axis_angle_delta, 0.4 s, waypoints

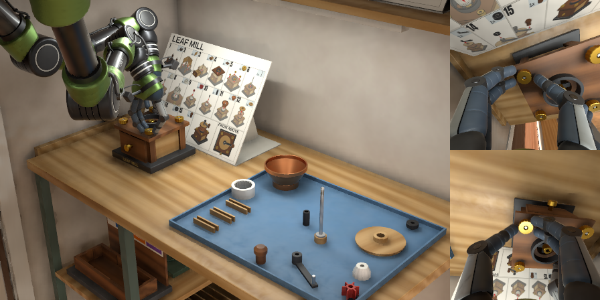R 498 64 123, -1 3 -100, -23 97 4, 22, tips 0 -19 144, 12 18 145, -12 21 147. L 606 175 122, 2 3 -100, -43 -90 -4, 28, tips 0 23 145, 12 -23 146, -12 -22 146. Base. Camera -571 -1283 880, 64 63 -44, 70 -72 -3

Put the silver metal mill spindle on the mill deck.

right position: 4.2 -4.3 2.0; rotation: 0.89 0.23 -0.41 19.0; gripper: 3.0; thumb: 0.0 -0.4 0.1; index: 0.0 0.6 0.1; middle: 0.0 0.2 0.0
left position: -1.8 -0.3 2.5; rotation: -0.52 -0.83 0.22 23.5; gripper: 3.0; thumb: 0.0 0.1 0.0; index: 0.0 0.0 0.0; middle: 0.0 -0.1 0.0
base: 0.0 0.0 0.0
